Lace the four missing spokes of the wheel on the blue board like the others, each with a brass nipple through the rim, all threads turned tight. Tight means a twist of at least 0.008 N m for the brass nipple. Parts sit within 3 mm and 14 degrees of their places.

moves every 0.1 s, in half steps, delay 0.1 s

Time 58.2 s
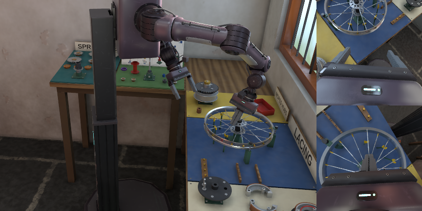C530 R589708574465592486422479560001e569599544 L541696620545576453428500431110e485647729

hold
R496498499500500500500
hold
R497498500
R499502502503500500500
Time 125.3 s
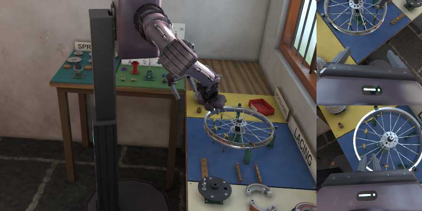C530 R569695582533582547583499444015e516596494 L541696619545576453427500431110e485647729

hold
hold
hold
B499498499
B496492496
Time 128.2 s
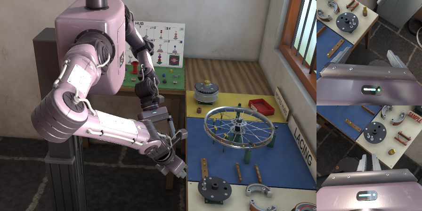C530 R525695476545582536563500422015e449596405 L508696520530576442411500454110e484647641

hold
hold
R498498503500500500540 L520508513500502500460
R496498502500500500540 L544520521502504501460
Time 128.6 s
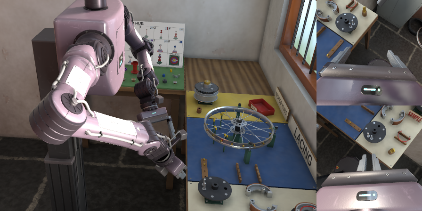C530 R525695476545582537563501422015e449596405 L508696520530576442411500454110e485646641

R499500502500500500540 L566528529502504501460
R499500502500500500540 L580532534502504501500
R499498502500500500540 L585534538504506501460
R498498503500500500540 L585536538504506501460
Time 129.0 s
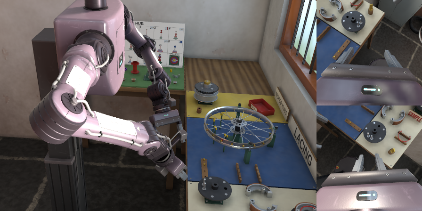C530 R525695476544582537563501422048e449596405 L524703526527577442410500457077e489643642

R498498503498500499540 L583536536503506502460
R496498502498500499540 L585534538503506502462e531488489
R497498500500500500540 L585534538503506500500e534490486
R497500500500500500538 L580538534503504500500
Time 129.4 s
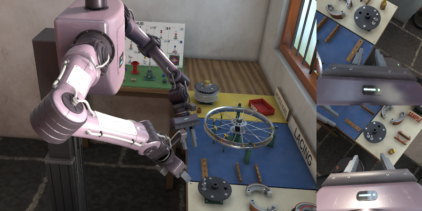C530 R525695476545582536563500422079e449595405 L543711533524579443408500461020e495641639

R499498502 L563544523502504501500
L544548511
L522548502
L506540495
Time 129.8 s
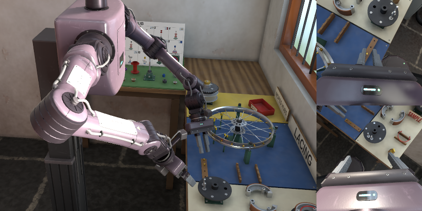C530 R525695476545582536563500422110e449595405 L557722537521580443407499464018e499644634

L498528496
L497518500
L498514503
L499510502
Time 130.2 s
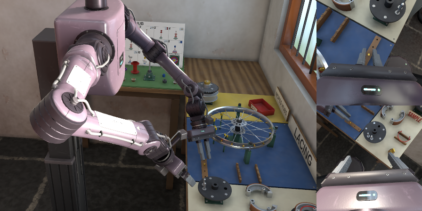C530 R525695476545582536563500422110e449595405 L557727536522580444407500464018e498646632

L499508502
L499508502
hold
hold
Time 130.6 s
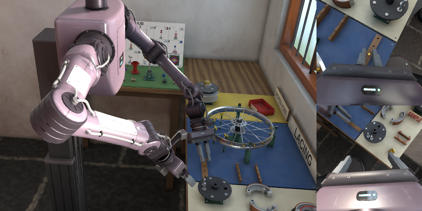C530 R525695476545582536563500422110e449595405 L557730536522580444407500463018e498646631

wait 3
L499498502
hold
hold
L498500499503500500500
L498504499
L497508500
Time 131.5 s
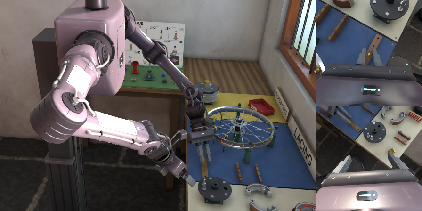C530 R525695476545582536563500422110e449595405 L557730536522580444407500464018e499646630

L499510502
L499510502
L498508503
L496506502
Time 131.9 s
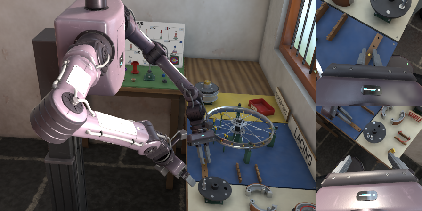C530 R525695476545582536563500422110e449595405 L557732535522580445407500464018e499647629

L497504500
L499502502
hold
hold
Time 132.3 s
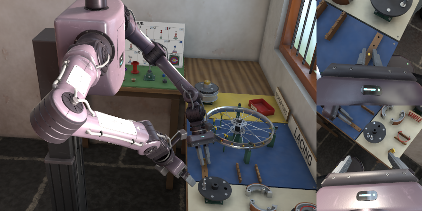C530 R525695476545582536563500422110e449595405 L557733535522580445407500463018e499647629

L499498502500500500482
hold
hold
hold
hold
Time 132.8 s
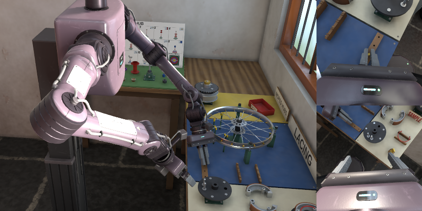C530 R525695476545582536563500422110e449595405 L557733535522580445407500463007e499647629

hold
R496500505 L496496502498502499500
R492498527 L496476505501506496500
R487498553501500498500 L497456510503510490500
R485498569502500497500 L497452523508526476500
R482498575502500497500 L494458534513542460500
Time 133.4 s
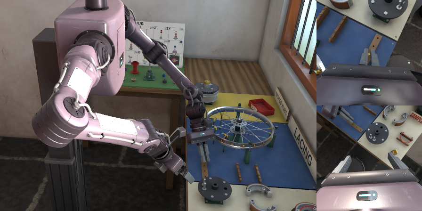C530 R523695483545581537563500422110e451602406 L557727537523580444405507470007e498644634

R481496577502500497500 L491464544517548452500
R481498577 L488470551518546451500e485456552
R481498577501500498500 L485476559521546450500
R481498577502502497500 L483482565522544449500
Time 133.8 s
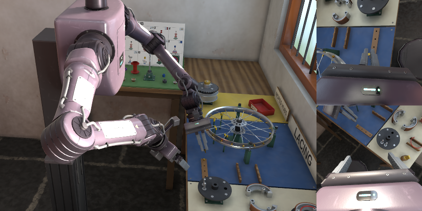C530 R520694500547580538563500422110e454616408 L555720547532577445410542507007e495634646

R482498575502502497500 L483486568523542447500
R481498574502500497500 L479488570523542447500
R481498574 L481488571526542447500
R481498574502500497500 L482490572527540445500
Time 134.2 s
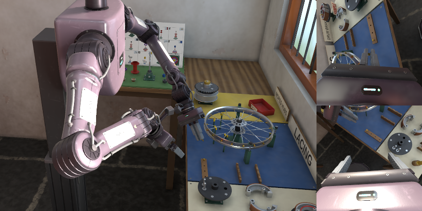C530 R517694516549578539562500422110e456633415 L552717562544572446440568542007e486626656

R482500575 L485494575530538445500
R482500572502500497500e516564551 L490498575532534446500
R483500571e524558554 L493502578533530444500
R485500569 L493504581534528443500
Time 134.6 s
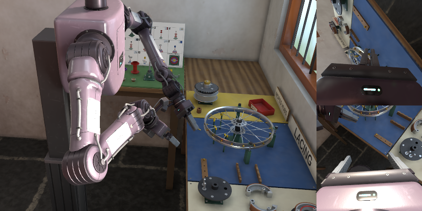C530 R514694533550577540562500422110e459647426 L549716579557563447486571569007e478619661

R482500569501500498500 L494504579537526443500
R483502568 L497506576536524444500
R484504566 L504514574533520447500
R483502565501502498500 L510520566531516453500
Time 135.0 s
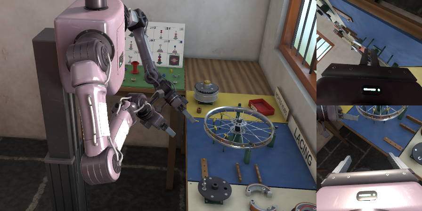C530 R511695548550576541562500422110e469657441 L549717596571549449527548583007e474620662

R484502563 L523514538522510469500
R485504562501500498500 L534504511511504486500
R482504562 L529498495504500495500
R482504559 L519496492501500498500
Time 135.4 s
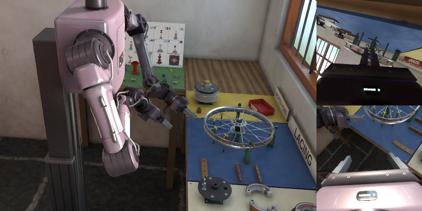C530 R508696563551576541562500422110e479661457 L555720604576540450541530586007e476625660

R483502555 L511494493
R486502547 L506494495
R492500527 L502496497
hold
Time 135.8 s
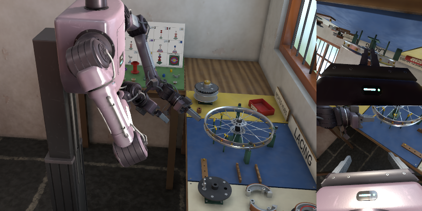C530 R506697575552575541562500422110e482663468 L558719603577540450541530586007e477625660

hold
L498498496
hold
hold
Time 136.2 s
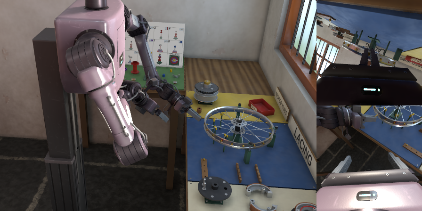C530 R506697575551575541562500422110e482663468 L558719602576540450541530586007e477625659

R497500498
R495500496 L498500496
hold
hold
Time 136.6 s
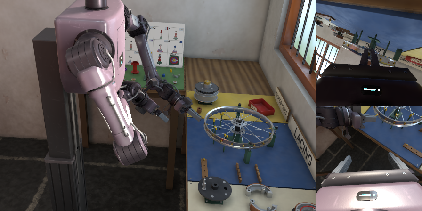C530 R505697575551575541562500422110e482663468 L558720602576540450541530586007e477625659

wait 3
L498498499
L501498498
L502498497
L504496495
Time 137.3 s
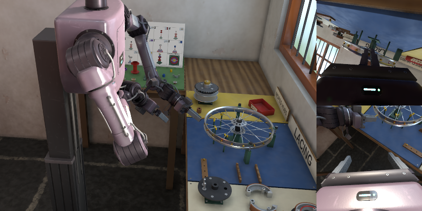C530 R505697574551575541562500422110e482663468 L558720602576540450541530586007e477625659

L504496495
L504498495
L504498495
L505496496
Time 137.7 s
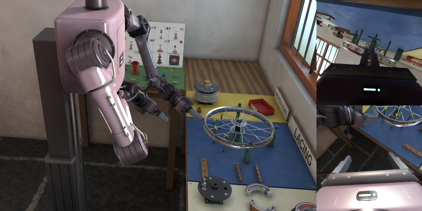C530 R506697574551575541562500422110e482663468 L559719602576540450541530586007e477625659

L506496495
L506496495
L506496495
L506496495508498496500
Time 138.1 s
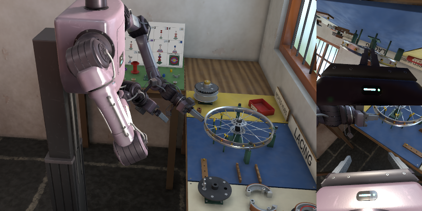C530 R506697574551575541562500422110e482663468 L561719601576540450541530586007e478626659

L504498498522496492500e510498497
L500498500531492489500
L500498500535492487500
L499500502535492487500
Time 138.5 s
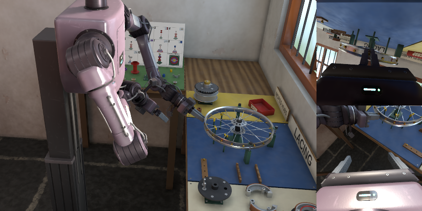C530 R506697574551575541562500422110e482663468 L562719601581543460539512591007e479626658

L499500502534492486500
L499498502534492486500
L499498502534492489500
L499498502534492489500
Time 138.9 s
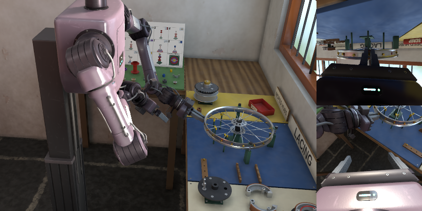C530 R505697574551575541562500422110e482663468 L562719601587542476534484593007e480630656

L497498500535492487500
L496498502534492486500
L495498504534494486500
L496498502527494491500
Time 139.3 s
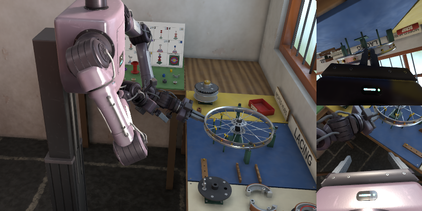C530 R506697574551575541562500422110e482663468 L562719602593536493525454585007e481636652

hold
hold
hold
L496500499501500498510
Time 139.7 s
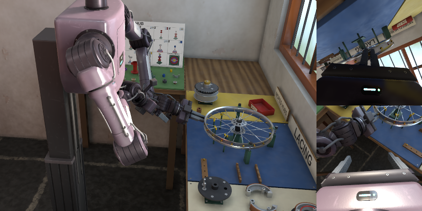C530 R506697574551575541562500422110e482663468 L562719602594535496523449583007e481638650

L496500499501500498508
hold
hold
L495500496
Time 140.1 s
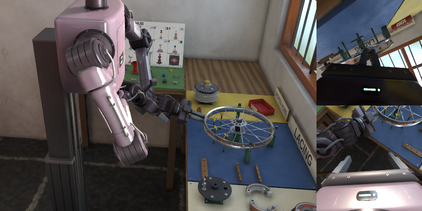C530 R505697575551575541562500422110e482663468 L562719603594534496522448583017e481638650

hold
L494496501500502503500
L482496504499502504500
L480484503499500514500
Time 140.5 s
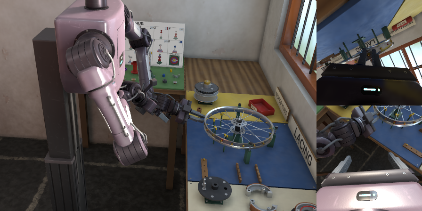C530 R506697574551575541562500422110e482663468 L560719603593536495524449583015e480637651

L490466497500502530500
L502456494499502540500
L505464491500504543500
L506470489500504543500
